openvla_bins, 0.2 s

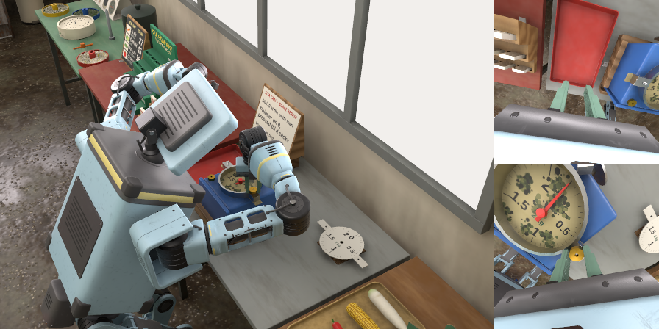R 21 82 1818, 1 78 63, 100 -2 1, 26. L -177 -150 2019, 3 78 62, 49 53 -69, 30. Base. Camera 1397, -2 -78 -62

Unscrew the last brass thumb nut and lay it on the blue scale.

128 129 128 127 116 119 46 128 128 128 128 128 128 69 128 128 128
